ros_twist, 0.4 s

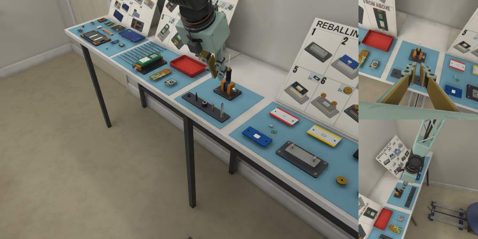R 941 161 137, 42 7 -90, 17 -98 0, 14. Base. Camera 338 -377 640, 46 59 -66, 75 -66 -6

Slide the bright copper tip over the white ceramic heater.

twist: {linear: {x: -0.109, y: -0.047, z: -0.098}, angular: {x: -0.02, y: 0.01, z: -0.04}}
gripper: {position: 0.014}
cmd_vel: {linear: {x: 0.000, y: 0.000}, angular: {z: 0.000}}
